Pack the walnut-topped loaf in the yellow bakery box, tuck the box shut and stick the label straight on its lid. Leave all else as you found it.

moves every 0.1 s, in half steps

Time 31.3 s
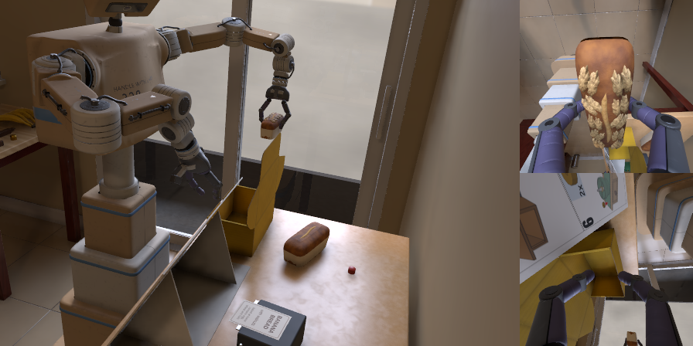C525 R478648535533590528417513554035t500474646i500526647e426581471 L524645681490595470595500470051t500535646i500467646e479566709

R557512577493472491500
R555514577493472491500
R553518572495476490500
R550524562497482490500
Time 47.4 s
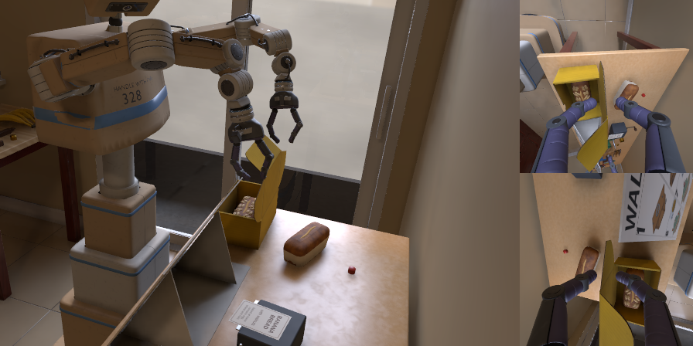C525 R507627525527595488408530527028t500477646i500522647e444546505 L530628598508592461595481477028t500522646i500478647e494557671

hold
R496500498 L496500500
R500512498 L496512498500498500500
R504524498 L498524496500496500500
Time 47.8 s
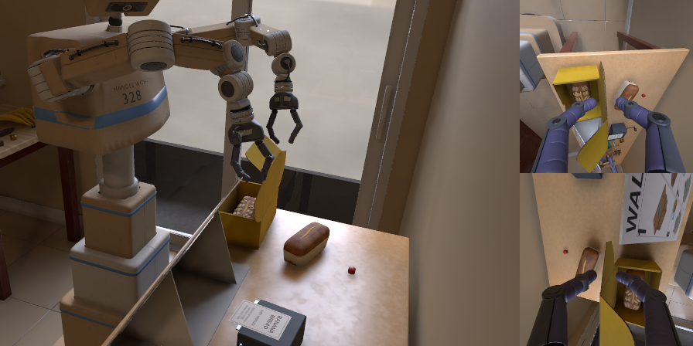C525 R507628525527595488408530527028t500477646i500522647e444547504 L530630598509592461596481478028t500522646i500478647e494558671

R506532499 L499530494e505514488
R508532497 L499532494500496500500e505514486
R506532497 L497532494
R504532500 L495532494500498500500
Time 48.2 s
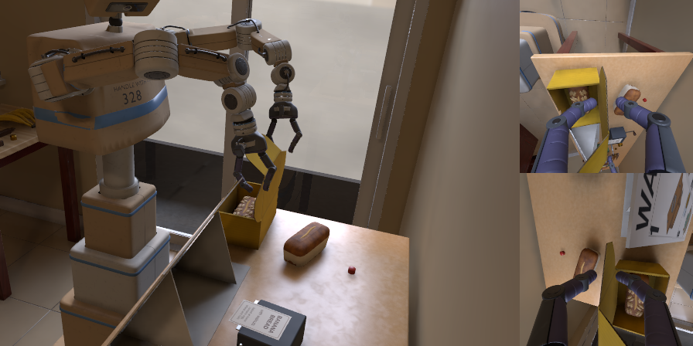C525 R509636524527596488408529527028t500477646i500522647e446552505 L530637597509592461596482480028t500522646i500478647e495561670

R504528500 L497528494500496500500
R504524498 L498524496
R502514498 L498512498
hold
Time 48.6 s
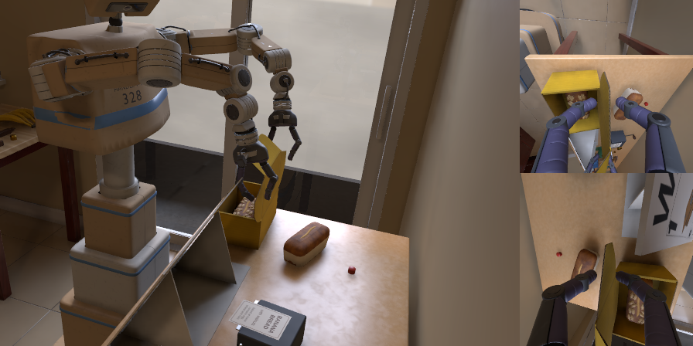C525 R511642524527596488408529527028t500477646i500522647e448555506 L531643596510592461597482482028t500522646i500478647e495565669

hold
hold
hold
Rt500505500i500495500 Lt500495500i500505500
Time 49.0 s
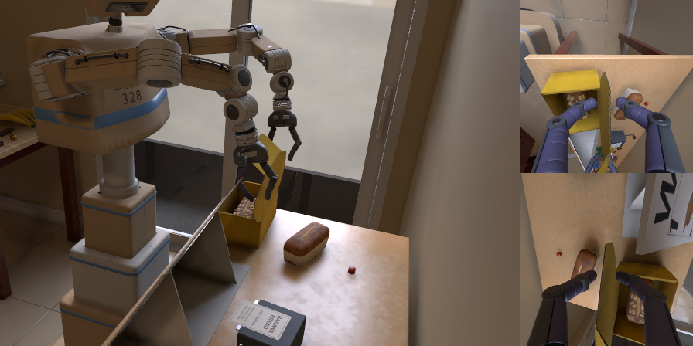C525 R511642524527595488408530527028t500478646i500522647e448556506 L530643596510592461597482482028t500522646i500478647e495565669

hold
Rt500505500i500495500 Li500505500
Rt500505500i500495500 Lt500495500i500505500
Rt500505500i500495500 Lt500495500i500505500
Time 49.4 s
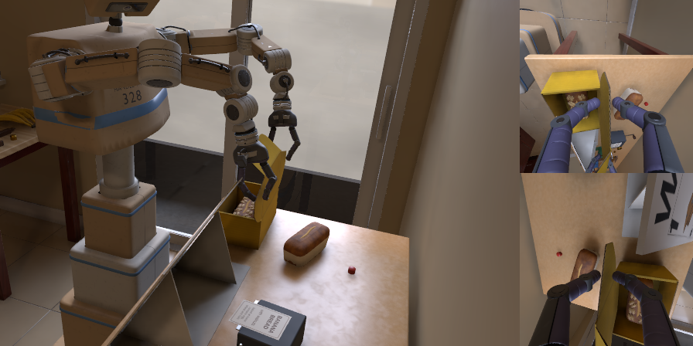C525 R511642524527595488408530527015t500484646i500516647e448556506 L530643596510592461597482482015t500516646i500484647e495565669

Rt500505500i500495500 Li500505500
Rt500505500i500495500 Lt500495500i500505500
Rt500505500i500495500 Lt500495500i500505500
Rt500505500i500495500 Lt500495500i500505500
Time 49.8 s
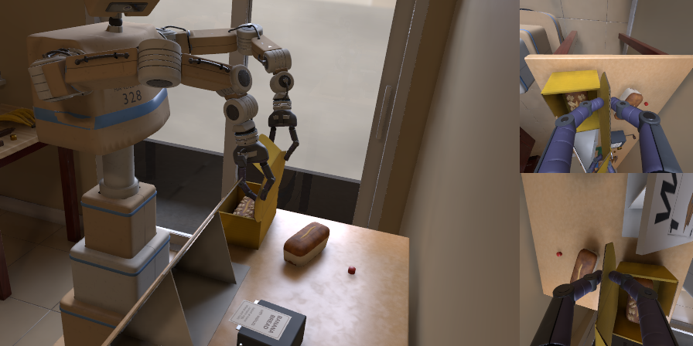C525 R511642524527595488408530527003t500490646i500510647e448556506 L530643596510592461597482482004t500510646i500489647e495565669

Rt500505500i500495500 Lt500495500i500506500
R496496500500502500500t500504500i500495500 L496498500500498500500t500496500i500506500
R492496501502510498500t500502499i500496498 L492498501498490504500t500498499i500504498
R490498503506518495500t500505497i500491495 L488498501499482506500t500495497i500508495
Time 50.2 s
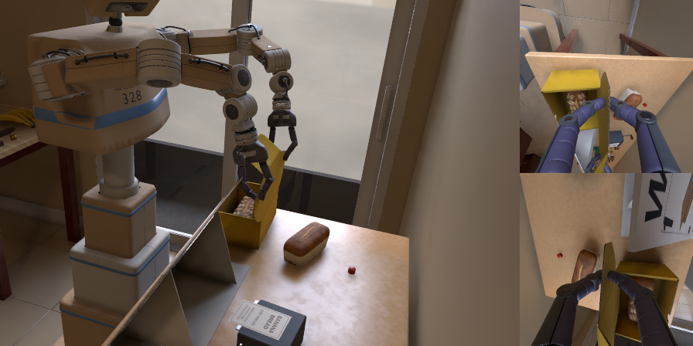C525 R510642524528595488410530532000t500492647i500508647e448555506 L530643596510592461598484487000t500508646i500492647e495565669

R488498503508526495500t500508495i500487493 L486498499497476506500t500492495i500513493
R486498505510532495500 L484496499497470508500i500512494
R487496507509534493500t500509496 L482496500497468508500
R487496507509534493500 L482496498495468508500t500492497
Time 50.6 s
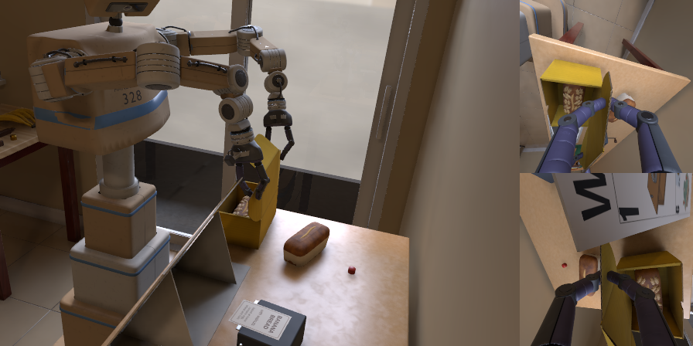C525 R508642525529595487422531555000t500493646i500507646e447557504 L527643597513591462599490510000t500507645i500493646e495566672

R489496507511534493500 L482496496493470509500
R489496509513534493500 L481496494493472509500
R489498511513534493500 L481496494495470508500
R489498511513534491500 L481496492495470508500
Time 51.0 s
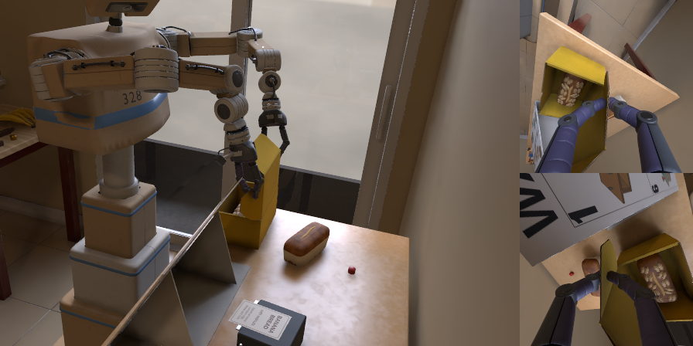C525 R506642527531594488441529575000t500493646i500507646e447558502 L524643596516591461595497532000t500507646i500493646e495568674

R489496511513532491500 L481496492493470509500
R489496511515532493500 L481496492493470507500
R491496513515532493500 L483496489493470507500
R491498511515532493500 L483496489491470509500
